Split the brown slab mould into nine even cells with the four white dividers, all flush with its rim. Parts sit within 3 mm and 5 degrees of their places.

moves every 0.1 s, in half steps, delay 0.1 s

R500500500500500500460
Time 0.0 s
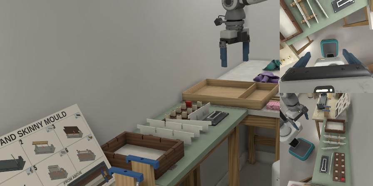C516 R583584616500600501581500559110e647512549

R495504504500500500460
R487512508500498500460
R471526519500494500460
R456542530500492500460
R443554537500490500460
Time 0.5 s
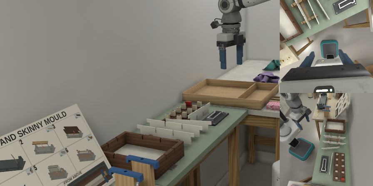C516 R579587619500600501579500561077e644512552

R438560541500490500460
R434562543500488500467
R432564545502488501500
R432564545502488501500
R434562543502488501500
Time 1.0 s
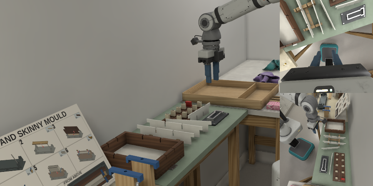C516 R560606631500600501572499570030e624517571

R434562543500490500500
R432564545500490500500
R432564545500488503500
R434562543500488503500
R434562543502488501500
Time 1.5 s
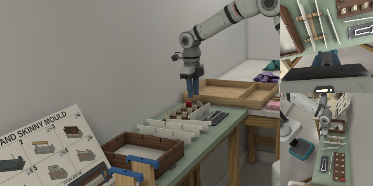C516 R544621642500600500565500576030e609526583

R432564545502488501500
R438562541502490501500
R447558535502490501500
R457554528502492501500
R467550521500494500500
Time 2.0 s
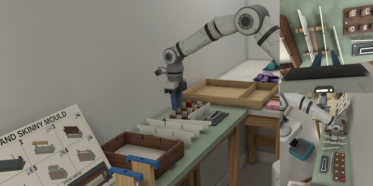C516 R528637653500600501557499582030e593541595

R481542513
R491530506
R499518502
R500508500
hold
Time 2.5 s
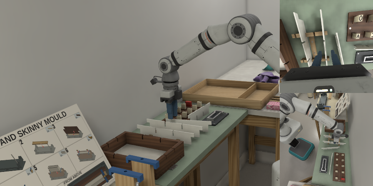C516 R524646655500600501555499583030e588549599

R500500500
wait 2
R500508497
R498518496
R496530495
R499538494
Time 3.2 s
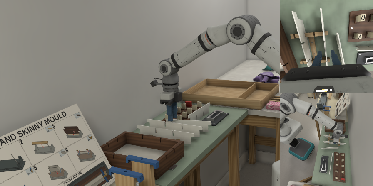C516 R523649655500600501555499583030e587550600

R501542496
R500538497
R498528499
R500516500
hold
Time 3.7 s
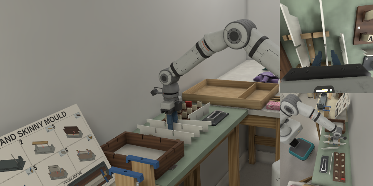C516 R523658654500600501555499583030e585554601

hold
R500500500
hold
R500500500500500500470
hold
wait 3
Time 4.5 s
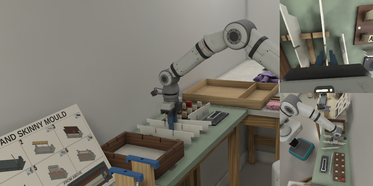C516 R523659654500600501555499583015e584554601

hold
R500496500
R500486500
R500470500
R500442500
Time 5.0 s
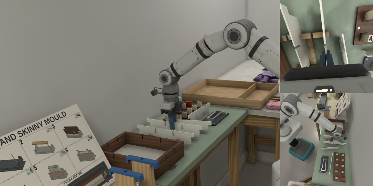C516 R523658654500600501555499583003e585554601

R500422497
R496422492
R490436483
R476460465
R463482443
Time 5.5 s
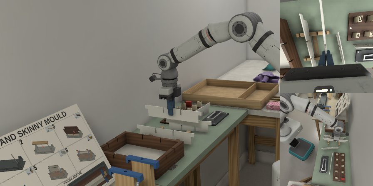C516 R522641653500600501556499583003e588547597

R448494422
R442498410
R440500406
R437500407
R437500407
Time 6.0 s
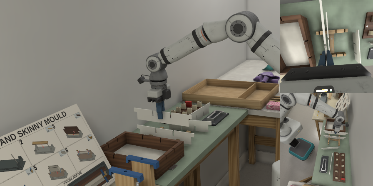C516 R509638632500600501555499583003e582546587

R439500408
R446500418
R453502428
R465506447
R474510461
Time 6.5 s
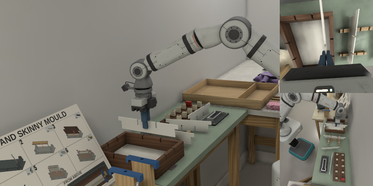C516 R493639610500600501556499583003e575549577

R485512479
R494512491
R500510497
R501508498
R500506500
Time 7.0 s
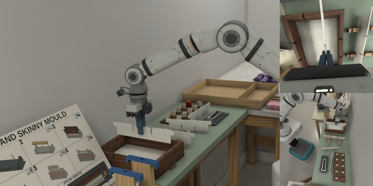C516 R489642604500600500556500583003e572551575

hold
hold
hold
R500504497
R498510496
R498518496
